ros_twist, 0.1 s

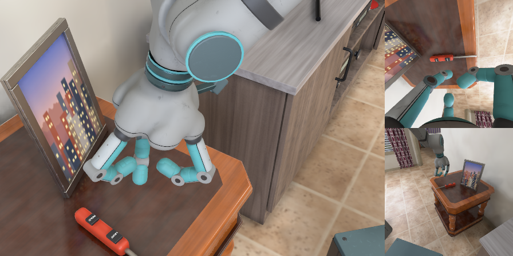R 716 -104 764, 26 -4 -97, 1 100 -4, 19, tips 0 0 179, 25 14 132, -25 14 132. Camera 729 333 1244, -15 -73 -67, -98 20 0

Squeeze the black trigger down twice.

finished: true
